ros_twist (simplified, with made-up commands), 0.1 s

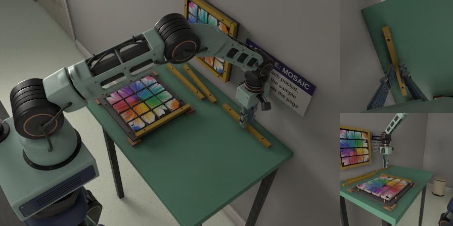R 666 -123 30, 3 0 -100, -100 2 -3, 15. Base. Camera -58 -628 1035, 39 53 -75, 80 -60 0

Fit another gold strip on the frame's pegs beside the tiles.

twist: {linear: {x: 0.000, y: 0.000, z: 0.040}, angular: {x: 0.00, y: 0.00, z: 0.00}}
gripper: {position: 0.000}
cmd_vel: {linear: {x: 0.000, y: 0.000}, angular: {z: 0.00}}
